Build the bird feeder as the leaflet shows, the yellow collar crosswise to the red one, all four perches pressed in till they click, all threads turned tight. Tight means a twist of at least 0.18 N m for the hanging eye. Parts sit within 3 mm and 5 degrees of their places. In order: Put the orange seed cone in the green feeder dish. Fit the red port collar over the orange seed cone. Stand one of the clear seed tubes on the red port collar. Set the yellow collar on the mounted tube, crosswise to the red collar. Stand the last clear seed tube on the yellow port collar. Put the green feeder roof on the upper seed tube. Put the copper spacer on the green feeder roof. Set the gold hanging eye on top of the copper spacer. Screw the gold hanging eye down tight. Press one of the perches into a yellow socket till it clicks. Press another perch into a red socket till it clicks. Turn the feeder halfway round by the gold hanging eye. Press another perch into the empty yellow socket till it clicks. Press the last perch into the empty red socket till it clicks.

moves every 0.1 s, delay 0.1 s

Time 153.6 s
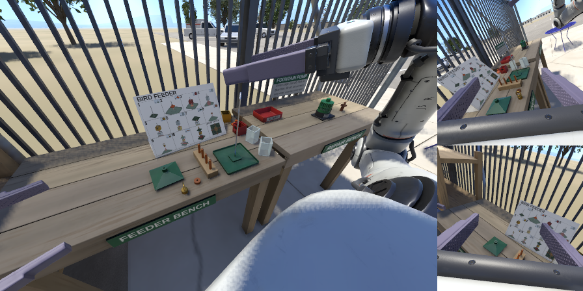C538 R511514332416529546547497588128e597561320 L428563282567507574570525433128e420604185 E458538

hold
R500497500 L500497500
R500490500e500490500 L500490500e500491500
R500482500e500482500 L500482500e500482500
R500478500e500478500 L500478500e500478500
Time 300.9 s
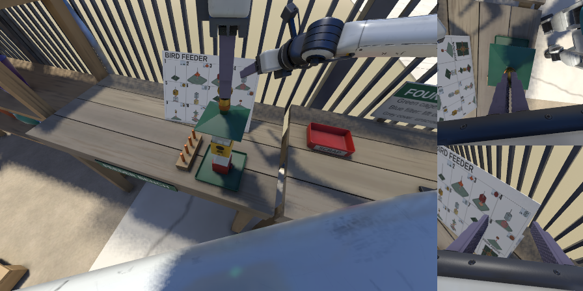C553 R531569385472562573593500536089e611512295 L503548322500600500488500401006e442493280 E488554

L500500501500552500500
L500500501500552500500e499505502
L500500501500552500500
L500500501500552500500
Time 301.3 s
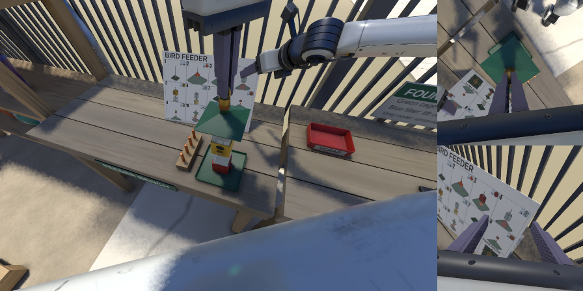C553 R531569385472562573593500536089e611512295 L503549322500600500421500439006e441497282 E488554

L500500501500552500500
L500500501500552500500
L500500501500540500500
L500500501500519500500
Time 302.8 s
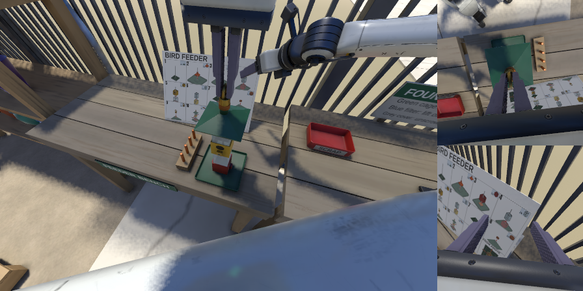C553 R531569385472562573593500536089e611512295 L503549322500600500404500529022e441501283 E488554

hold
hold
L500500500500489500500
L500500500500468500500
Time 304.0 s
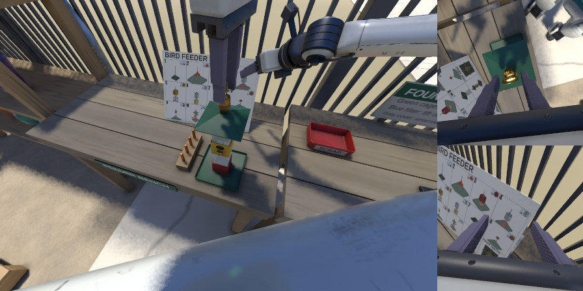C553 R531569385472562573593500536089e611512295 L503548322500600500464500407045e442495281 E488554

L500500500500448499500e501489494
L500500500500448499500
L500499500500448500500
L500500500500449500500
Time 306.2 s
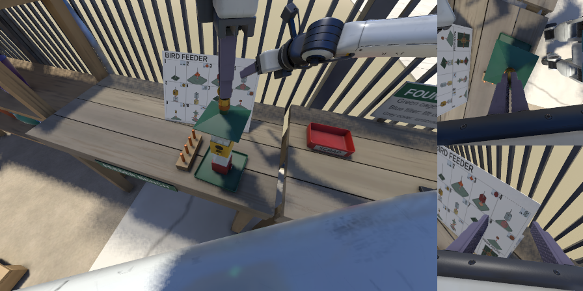C553 R531569385472562573593500536089e611512295 L503549322500600500515500401006e442492279 E488554

L500491499500499500500
L500491499500491500500
L500493499501482500500
L500495500501472500500
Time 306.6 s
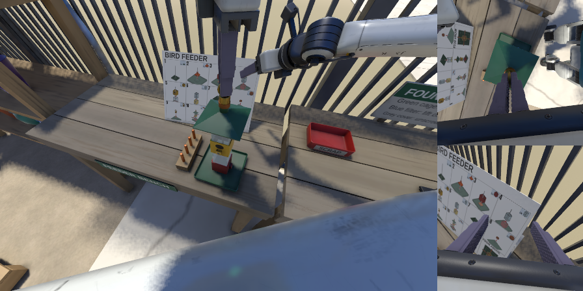C553 R531569385472562573593500536089e611512295 L503547322500600500523500403006e442492279 E488554

L500492500501465500500
L500492499500462500500e504490493
L500494499500461500500e503491493
L500495499500461500500e503492494
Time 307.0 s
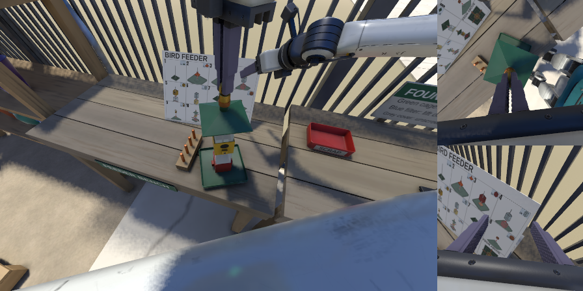C553 R531569385472562573593500536089e611512295 L503546322500600500570500428006e443489277 E488554

L500496500500462500500e503492494
L500496500501469500500e502493495
L500496499501478500500e501495496
L499497499500488500500e501497498
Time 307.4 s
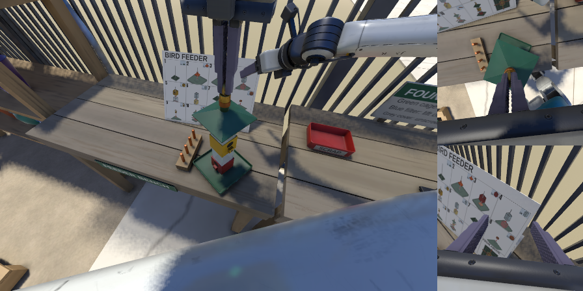C553 R531569385472562573593500536089e611512295 L503546322500600500595500468006e444486275 E488554

L499500499
L500501499
L500500499
L500499499
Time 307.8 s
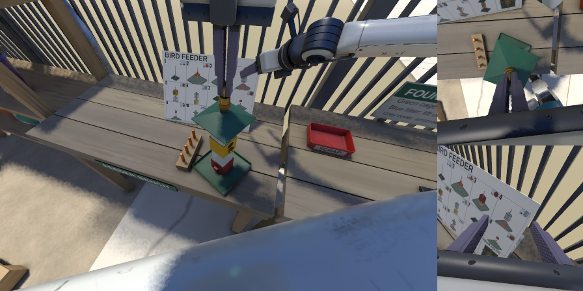C553 R531569385472562573593500536089e611512295 L503548322500600500598500479006e444486275 E488554

hold
L500497499500499500500
hold
hold
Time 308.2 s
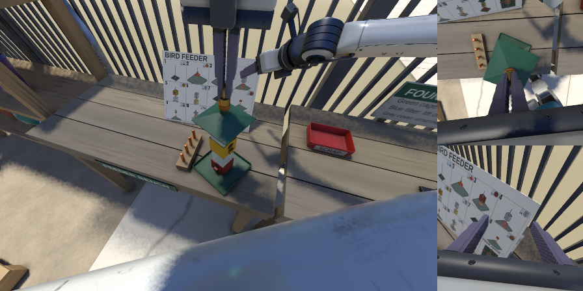C553 R531569385472562573593500536089e611512295 L503549322500600500598500479006e444486275 E488554

hold
hold
L500500500500500500539
hold
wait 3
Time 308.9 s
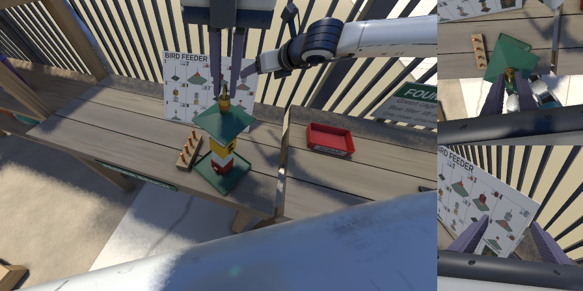C553 R531569385472562573593500536089e611512295 L503549322500600500598500479022e444486275 E488554

hold
hold
hold
Re502506500
Re504516501
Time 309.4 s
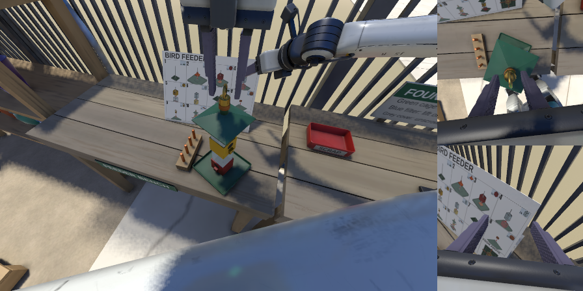C553 R531569385472562573593500536089e611512295 L503549322500600500598500479045e444486275 E488554

Re506523501
Re504524502
Re504523501
Re504523500
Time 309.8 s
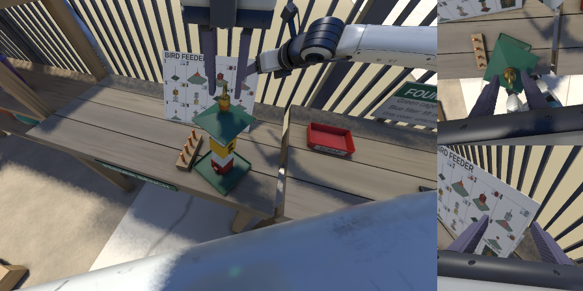C553 R531569385472562573593500536089e613520296 L503549322500600500598500479045e444486275 E488554

Re502524501
Re501522501
Re499522501 Le501501500
Re498523501
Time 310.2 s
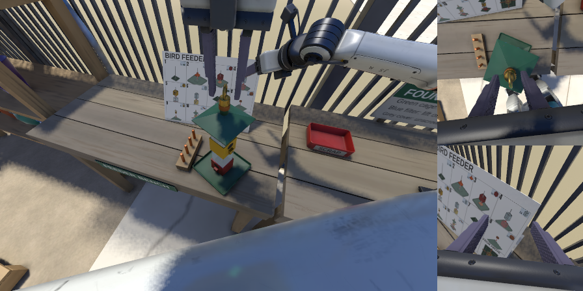C553 R531569385472562573593500536089e614530296 L503549322500600500598500479045e444486275 E488554

Re497524501
Re496523501
Re495523501
Re493525501
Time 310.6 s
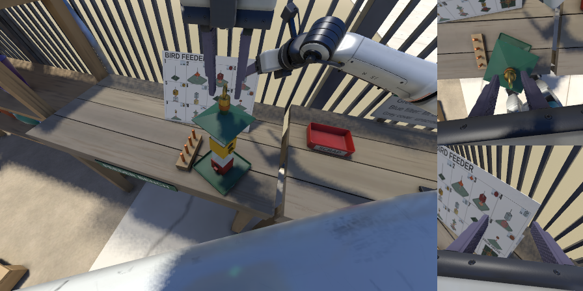C553 R531569385471562573593500536089e613540296 L503549322500600500598500479045e444486275 E488554

Re493525500
R500499501e492524500
Re490526500
Re487528500
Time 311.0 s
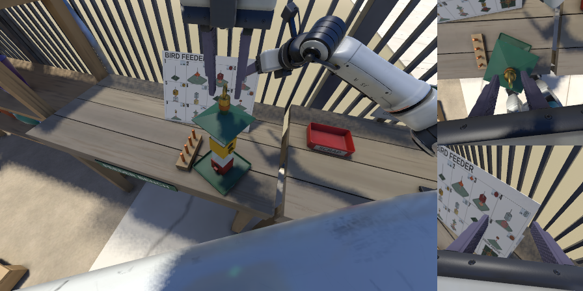C553 R531569385471562573593501536089e610551297 L503549322500600500598500479045e444486275 E488554

Re484529500
Re482529499
Re479529499
R500500500e483521500
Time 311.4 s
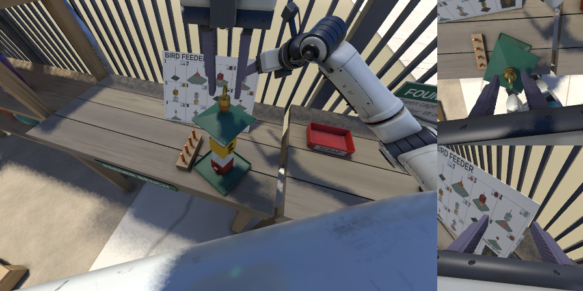C553 R531569385471562573593501536089e603563296 L503549322500600500598500479045e444486275 E488554

Re492510500
hold
hold
hold
R502498496501499500496 L500496500
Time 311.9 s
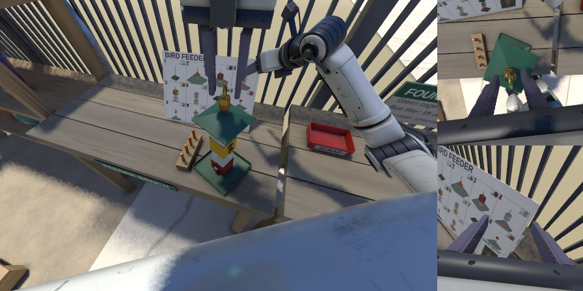C553 R531569385471562573593500536089e599569296 L503548322500600500598500479045e444486275 E488554

R505495490501497501500 L500492500
R509492482500494502500 L500485499
R512490476501491503500 L499479500
R514491468503488505500 L495477502502500499500
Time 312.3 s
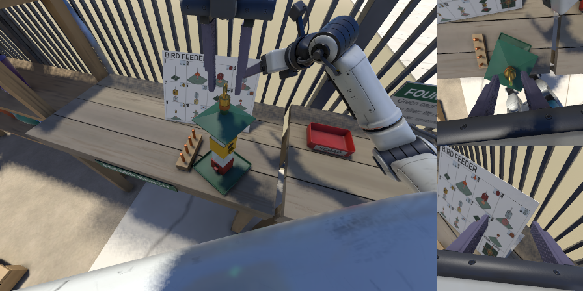C553 R532568382468561573592501539089e603568293 L503546322500600500598500479045e445485274 E488554

R515493463504486507500 L491479504505500498487
R511497465505488508500e541488451 L484486505506500498500
R507500469505490508500e532490453 L480495507507501497500
R504503471505491508500e517508455 L476502509509501497500
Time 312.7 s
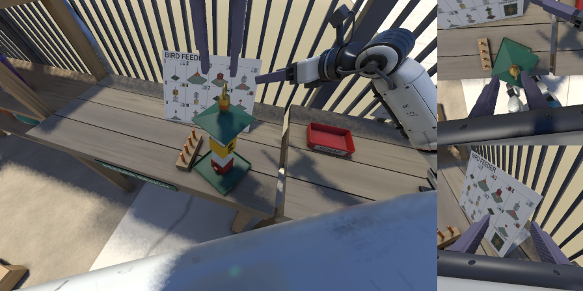C553 R539564368451554568583506555085e621565275 L500537323502600505598499479045e440482272 E488554

R502507471507492509500e498533454 L471510509510501497500
R503511469508493510500e488543449 L467516509511502497500
R502516466509495510500e481542440 L464523508512504497500e451503484
R498521463510496511500 L463530506513506497500
